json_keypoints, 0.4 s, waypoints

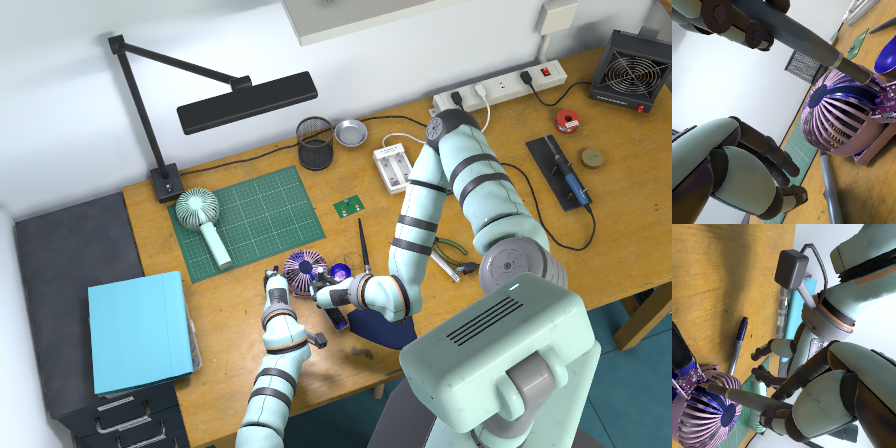R 381 -249 126, 56 -55 -63, 67 74 -6, 2, tips 13 29 105, 13 50 106, 5 37 55. L 478 -217 53, 42 -23 -88, -43 81 -41, 9, tips 12 -29 104, 17 -50 105, 4 -50 105. Camera 103 288 1460, 20 -44 -88, -91 -42 0
{"right": {"points": [314.2, -183.4, 200.8, 373.6, -257.1, 126.2, 388.3, -240.7, 124.9], "thumb": [13.3, 28.7, 104.7], "index": [13.0, 49.6, 106.1], "middle": [5.1, 37.2, 54.6]}, "left": {"points": [428.0, -190.3, 159.0, 472.1, -205.9, 47.6, 484.4, -229.1, 59.4], "thumb": [12.5, -28.6, 104.3], "index": [17.4, -50.1, 105.4], "middle": [3.6, -50.0, 105.3]}}

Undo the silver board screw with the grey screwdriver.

{"right": {"points": [311.6, -185.7, 199.2, 372.9, -256.9, 123.9, 386.1, -241.9, 123.1], "thumb": [13.3, 35.7, 102.7], "index": [14.3, 41.7, 103.8], "middle": [5.1, 37.3, 54.0]}, "left": {"points": [427.9, -190.4, 159.1, 472.1, -206.1, 47.7, 484.2, -229.0, 59.4], "thumb": [12.4, -28.9, 104.5], "index": [18.2, -49.8, 105.9], "middle": [3.6, -50.4, 105.6]}}
